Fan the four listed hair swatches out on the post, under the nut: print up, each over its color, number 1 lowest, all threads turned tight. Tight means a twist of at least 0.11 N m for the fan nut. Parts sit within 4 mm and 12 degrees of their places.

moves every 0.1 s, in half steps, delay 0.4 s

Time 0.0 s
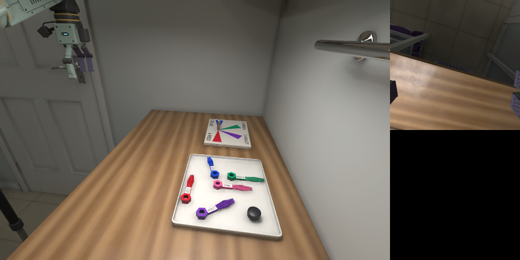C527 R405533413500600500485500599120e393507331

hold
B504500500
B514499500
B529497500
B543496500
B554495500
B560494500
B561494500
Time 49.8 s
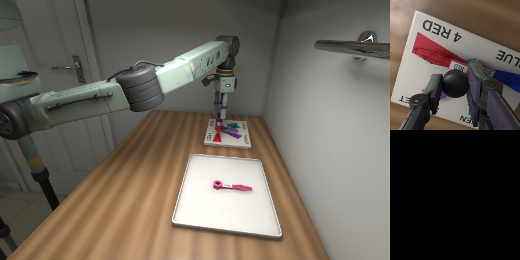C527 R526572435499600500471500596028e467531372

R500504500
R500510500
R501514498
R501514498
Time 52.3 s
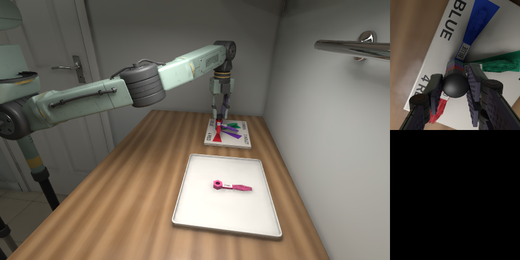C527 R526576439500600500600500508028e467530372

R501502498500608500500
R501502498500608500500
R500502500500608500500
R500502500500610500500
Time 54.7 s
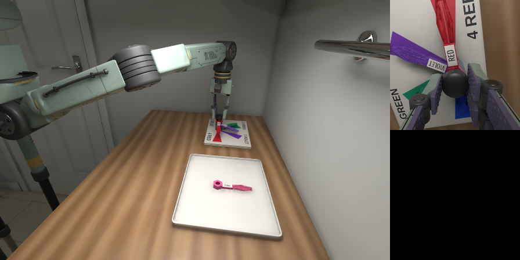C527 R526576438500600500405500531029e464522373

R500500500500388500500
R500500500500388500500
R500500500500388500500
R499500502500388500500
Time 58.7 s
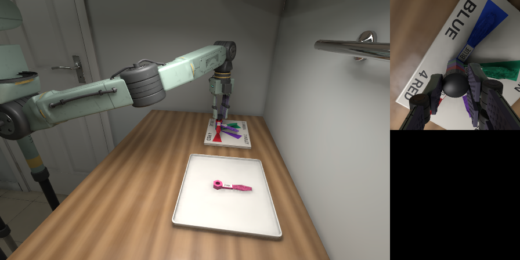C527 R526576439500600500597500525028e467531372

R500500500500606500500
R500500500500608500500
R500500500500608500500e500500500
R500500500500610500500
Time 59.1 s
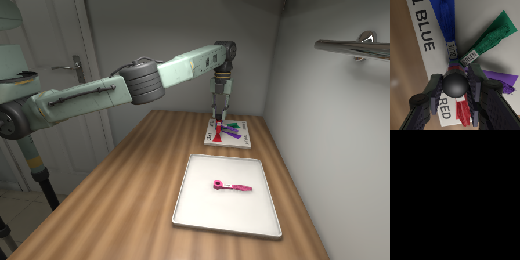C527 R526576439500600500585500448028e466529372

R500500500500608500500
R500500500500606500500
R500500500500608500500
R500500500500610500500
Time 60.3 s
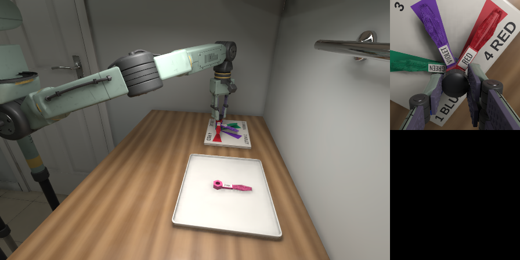C527 R526576438500600500403500477028e465524373

hold
R500500500500490500510
R500500500500474500508
R500500500500442500500
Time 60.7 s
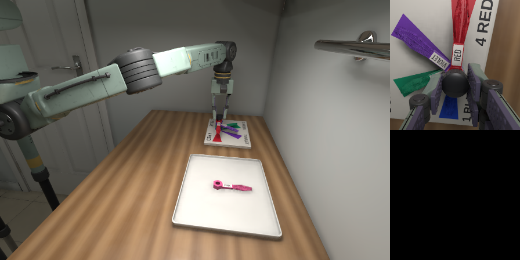C527 R526577438500600500400500505028e464523373

R500500500500412500500
R500502500500398500500
R500500500500394500500
R500500500500394500500
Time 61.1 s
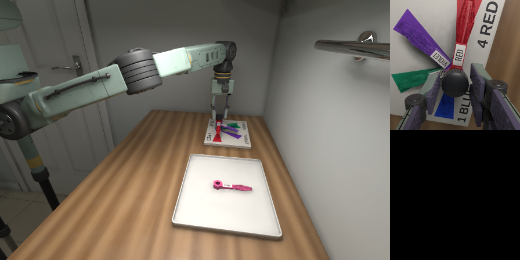C527 R526576439500600500401500483036e465524373

R500500500500394500500
R500500500500392500500
R500500500500394500500
R500500500500396500500
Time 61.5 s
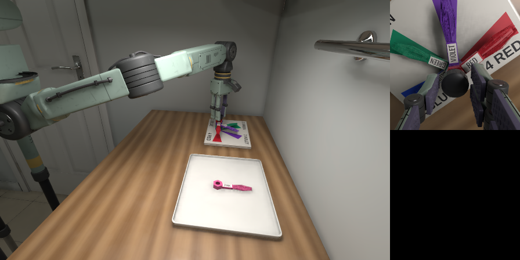C527 R526576438500600500439500421036e465526373

R500500500500394500500
R500500500500394500500
R500500500500396500500
R500500500500396500500
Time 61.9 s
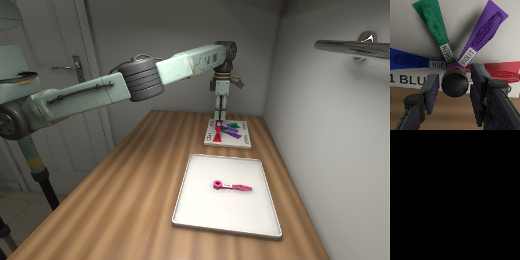C527 R526576438500600500513500401036e466528373

R500500500500394500500
R500500500500396500500
R500500500500394500500
R500500500500392500500
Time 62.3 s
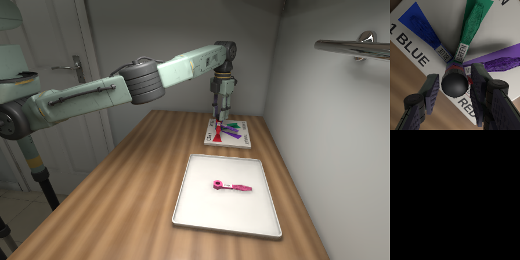C527 R526576438500600500579500438036e466530372

R500500500500396500500
R500500500500394500500
R500502500500396500500
R500500500500394500500
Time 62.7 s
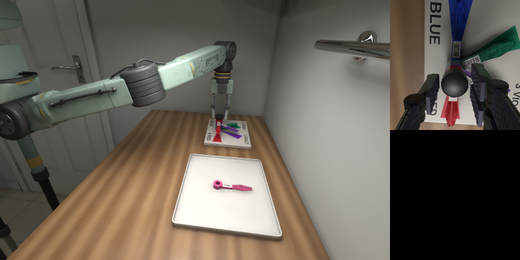C527 R526576438500600500599500511036e467531372

R500500500500394500500
R500500500500394500500
R500500500500392500500
R500500500500394500500
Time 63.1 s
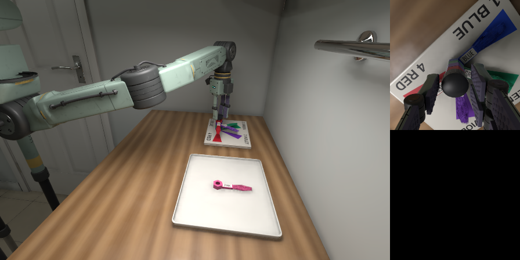C527 R526577438500600500564500577036e467532372

R500500500500400500500
R500500500500428500500
R500500500500458500486
R500500500500492500500
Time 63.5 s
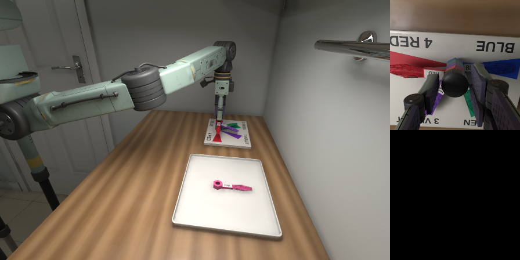C527 R526576438500600500491500600036e467533372

R500500500500520500500
R500500500500558500500
R500500500500590500500
R500500500500604500500
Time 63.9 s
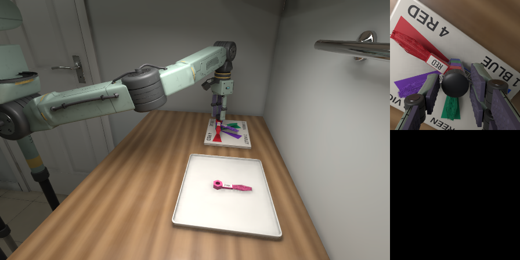C527 R526577438500600500458500591030e467534372

R500500500500606500500
R500500500500606500500
R500500500500608500500
R500500500500610500500
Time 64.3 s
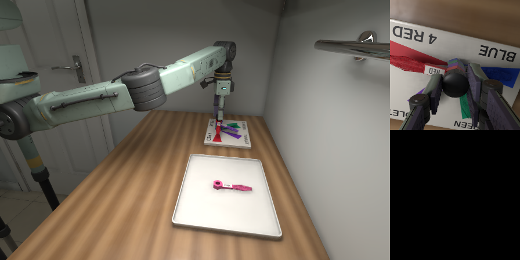C527 R526577438500600500514500599028e467533372

R500500500500608500500
R500500500500608500500
R500500500500608500500
R500500500500606500500
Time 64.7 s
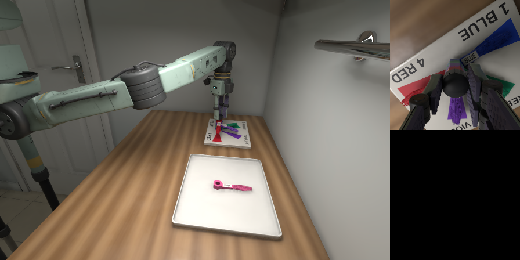C527 R526577438500600500580500560028e467532372

R500500500500606500500
R500500500500608500500
R500500500500608500500
R500500500500610500500
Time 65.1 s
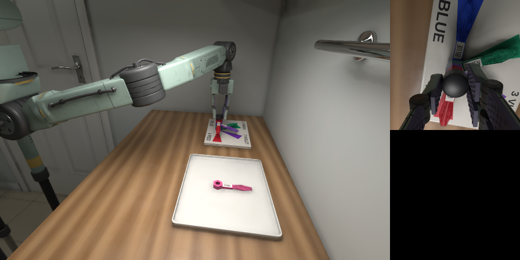C527 R526577439500600500599500486028e467530372

R500500500500608500500
R500500500502608501500
R500500500502608501500
R500500500500608500500
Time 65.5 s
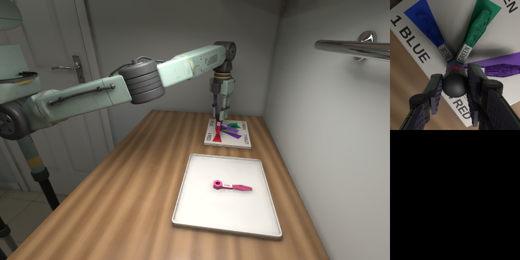C527 R526577439500600500560500420028e466529372

R500500500500608500500
R500500500500610500500e498498499
R500500500500608500500
R500500500500606500500
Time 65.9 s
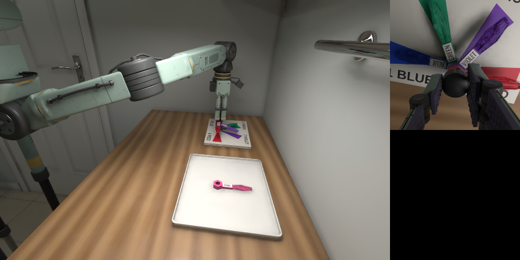C527 R526577439500600500486500401028e466527373

R500500500500608500500
R500500500500606500500
R500500500500602500500
R500500500500564500500
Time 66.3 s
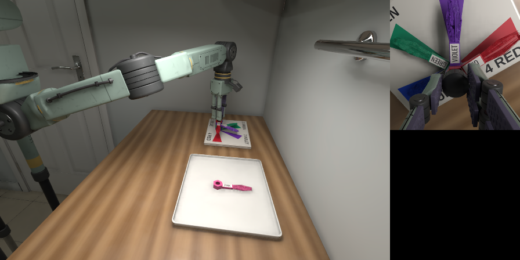C527 R526577439500600500419500442028e465526373

R500500500500524500500
hold
hold
R500500500500490500510
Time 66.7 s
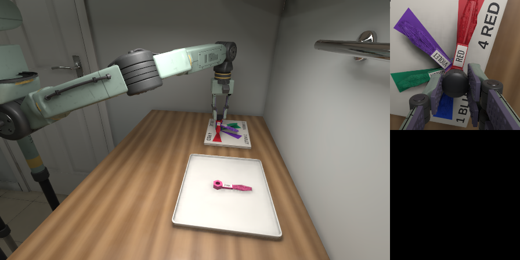C527 R526577438500600500400500503028e465524373

R500500500500472500508
R500500500500442500500
R500500500500412500500
R500500500501396498500
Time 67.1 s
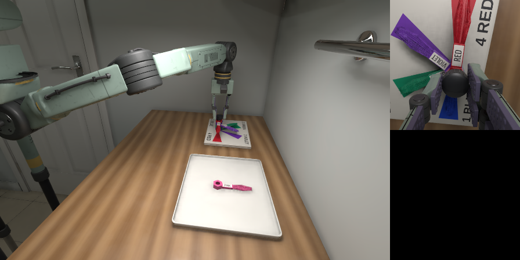C527 R526577438500600500400500502028e465524373

R500500500501396498500
R500500500500394500500
R499500502500394500500
R500500500500394500500
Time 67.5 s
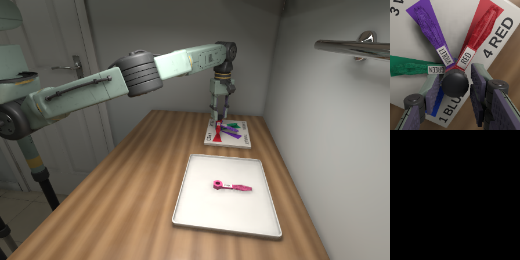C527 R526577439500600500414500448036e465526372

R500500500500396500500
R499500502500396500500
R500502500500394500500
R501500498500396500500
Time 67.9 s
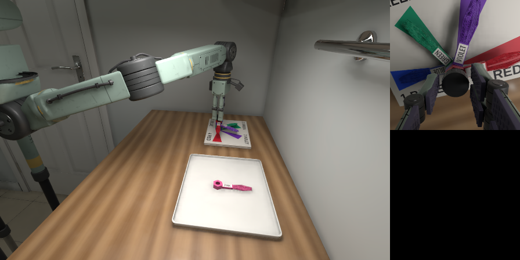C527 R526577438500600500475500403036e466528372

R500500500500394500500
R500500500501396498500
R500500500500394500500
R500500500500394500500
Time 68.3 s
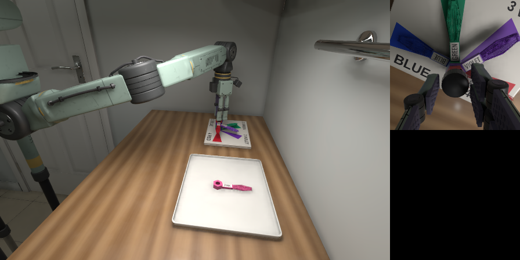C527 R526577438499600500550500413036e466529372

R499500502500394500500
R501500498500394500500
R500500500500396500500
R500500500500394500500
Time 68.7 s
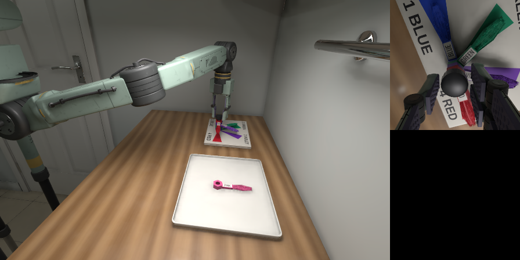C527 R526577439500600500596500473036e467531372

R500500500500396500500
R501500498500394500500
R500500500501394498500
R500500500500396500500
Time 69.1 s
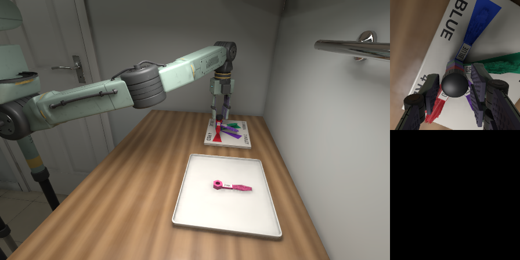C527 R526577439500600500588500548036e467532372

R500500500500394500500
R500502500500396500500
R500500500500400500500
R500500500500426500500
